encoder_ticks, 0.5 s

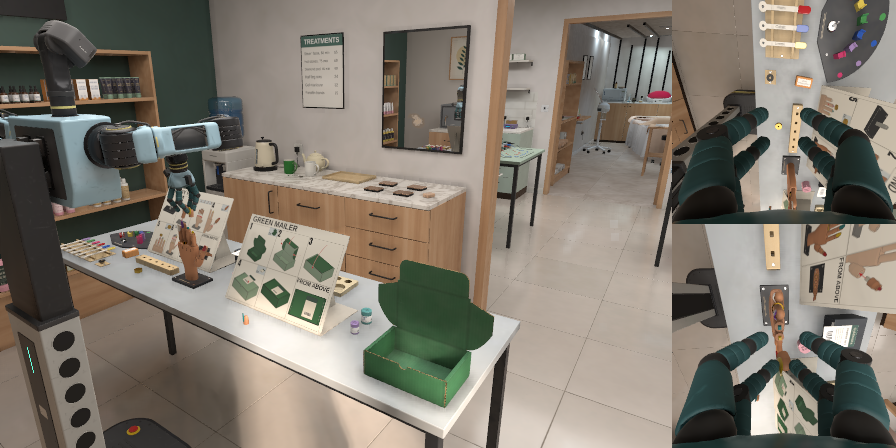R joints 94 25 -101 114 -97 77 -89, 391 -12 1089, 11 4 -99, 99 -2 11, 31, tips 19 -24 131, 19 24 131, -19 13 133, -19 -12 133. L joints 65 103 -68 124 -87 85 24, 335 433 1129, 0 0 -100, 100 5 0, 32, tips 19 24 131, 19 -24 131, -19 -24 131, -19 24 131. Torso joints 863. Base. Camera -560 -1364 1515, 77 57 -30, 59 -81 -1
3116,2336,895,3350,940,2924,1039,31,19,-24,131,19,24,131,-19,13,133,-19,-12,133,2786,3225,1279,3458,1060,3016,2322,32,19,24,131,19,-24,131,-19,-24,131,-19,24,131,863,0,0,2048

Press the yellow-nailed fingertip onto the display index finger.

3115,2326,896,3343,942,2927,1042,32,19,-24,131,19,24,131,-19,1,129,-19,-1,129,2785,3228,1276,3451,1062,3011,2312,32,19,24,131,19,-25,131,-19,-24,131,-19,25,132,863,0,0,2048
